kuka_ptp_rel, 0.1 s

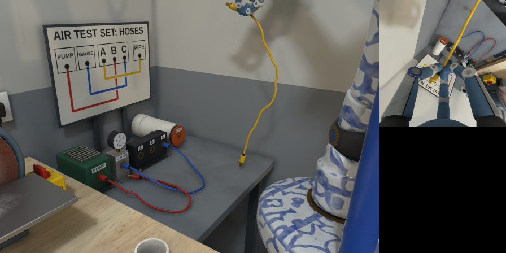R joints 34 -18 25 88 14 80 -127, 425 28 512, 49 4 -87, -43 88 -21, 1, tips 0 -10 146, 6 6 145, -2 6 146. Torso joints 522. Base. Camera -265 607 506, 80 -48 -36, -51 -86 1

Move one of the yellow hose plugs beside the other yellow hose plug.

GRIP(48.5)
